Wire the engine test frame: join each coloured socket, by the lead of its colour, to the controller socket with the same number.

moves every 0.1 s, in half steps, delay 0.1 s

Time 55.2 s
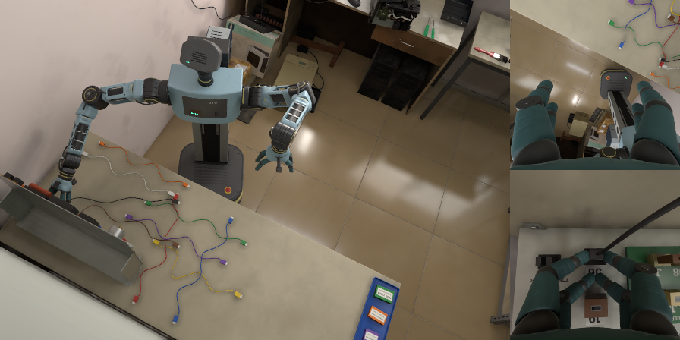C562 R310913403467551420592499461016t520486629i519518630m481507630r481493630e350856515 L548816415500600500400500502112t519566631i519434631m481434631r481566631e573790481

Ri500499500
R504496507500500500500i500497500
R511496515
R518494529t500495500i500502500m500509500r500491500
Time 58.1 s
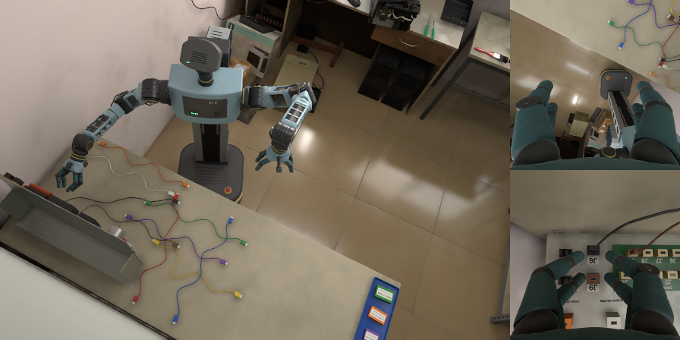C562 R320906424466552422592500460028t519478631i519522631m481522631r481478631e374888534 L548816415500600500400500502112t519566631i519434631m481434631r481566631e574790481

R504498502
R518498515
R538496531500502500500
R573494548502502499500
R607494555503504498500
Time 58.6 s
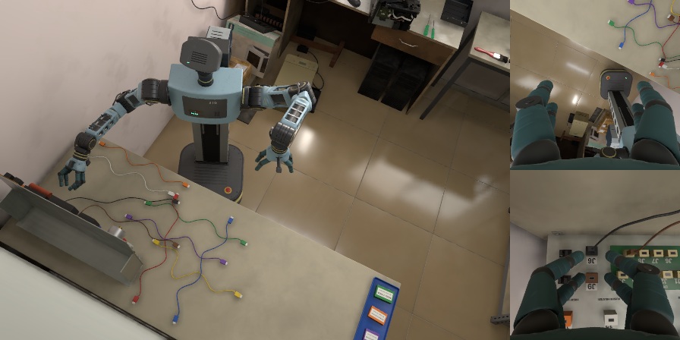C562 R324906427465552422591500460028t519478631i519522631m481522631r481478631e376889537 L548816415500600500400500502112t519566631i519434631m481434631r481566631e574790481

R634494537504504495500
R650492509505504497500e582536515
R656492479e576544484
R657492457503502498500
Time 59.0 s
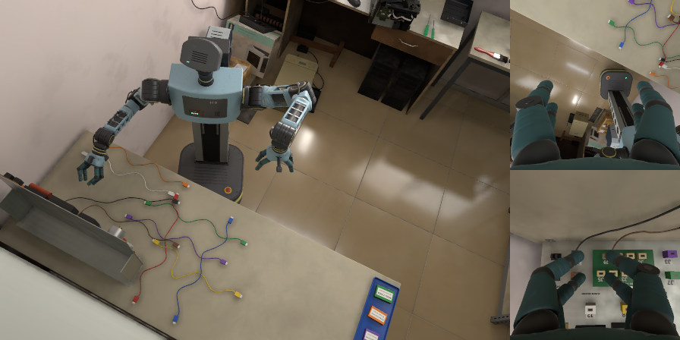C562 R345905433464555424590500457028t519478631i519522631m481522631r481478631e388893544 L548816415500600500400500502112t519566631i519434631m481434631r481566631e574790481

R656494446502500496500
R653492441504494495500
R637494438505474497500e513522446
R619496437505454497500e474506455
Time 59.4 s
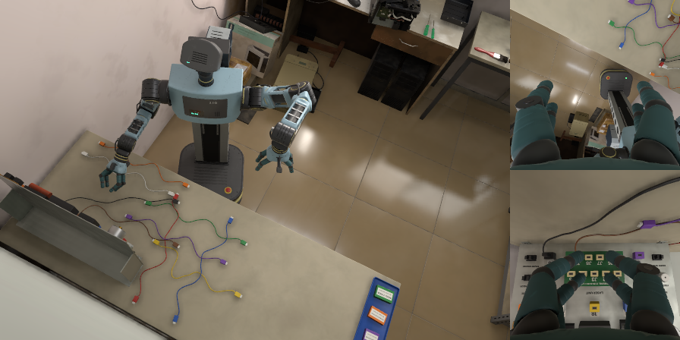C562 R372904424465557425591500458028t519478631i519522631m481522631r481478631e399901537 L548816415500600500400500502112t519566631i519434631m481434631r481566631e573790481

R597500445503438498500e442490471
R585502454503430498500e421480478
R577502470504428500500e416470486
R578502483504426500500e417466487
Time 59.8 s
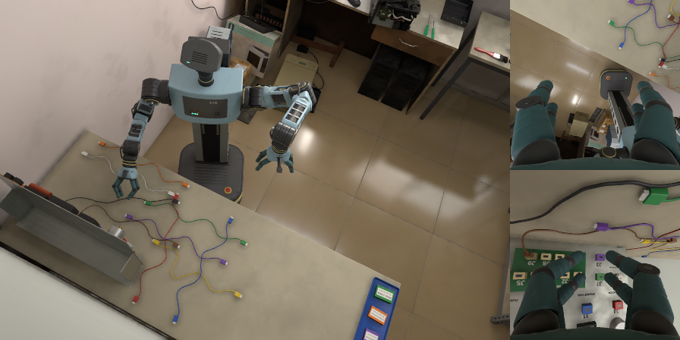C562 R389904415492559420599501490028t519478631i519522631m481522631r481478631e393901531 L548816415500600500400500502112t519566631i519434631m481434631r481566631e574790481

R580500496503426501500
R582500507503428501500
R583500513503428501500
R584500514504428502500e441464469
